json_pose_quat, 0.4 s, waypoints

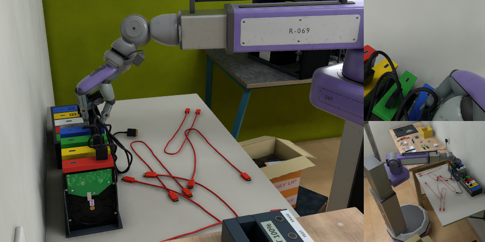R 626 -319 178, 5 15 -99, 95 -30 0, 0, tips 16 36 121, 15 68 123, 7 33 70, -8 29 63, -17 31 56. Base. Camera 971 517 604, -52 -74 -43, -82 57 2
{"arm": {"position": [0.626, -0.319, 0.178], "rotation": [0.046, -0.805, -0.588, -0.066], "gripper": 0.000, "thumb": [0.016, 0.036, 0.121], "index": [0.015, 0.068, 0.123], "middle": [0.007, 0.033, 0.070], "ring": [-0.008, 0.029, 0.063], "little": [-0.017, 0.031, 0.056]}, "base": [0.000, 0.000, 0.000]}

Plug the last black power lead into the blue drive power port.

{"arm": {"position": [0.627, -0.320, 0.176], "rotation": [0.051, -0.804, -0.589, -0.066], "gripper": 0.008, "thumb": [0.016, 0.024, 0.122], "index": [0.015, 0.071, 0.123], "middle": [0.006, 0.036, 0.085], "ring": [-0.009, 0.031, 0.075], "little": [-0.018, 0.032, 0.070]}}
